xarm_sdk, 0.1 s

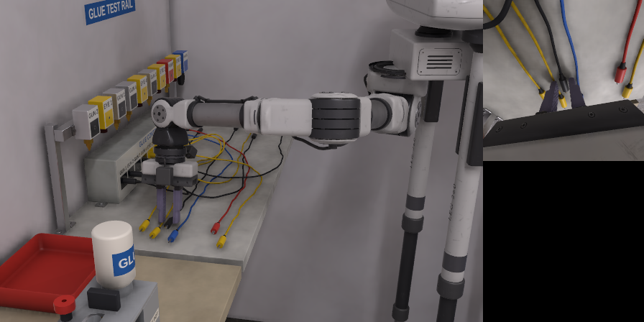R 750 171 19, 4 22 -98, -98 20 1, 21. Base. Camera 588 1285 573, 1 -93 -36, -100 0 -1
arm.set_servo_cartesian([750.4, 171.1, 19.5, 179.6, 12.6, -101.7])
arm.set_gripper_position(165)
base.move(0.0, 0.0, 0.0)

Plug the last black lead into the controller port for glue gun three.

arm.set_servo_cartesian([749.8, 171.4, 16.9, 179.7, 12.7, -101.7])
arm.set_gripper_position(3)
base.move(0.2, 0.0, 0.0)
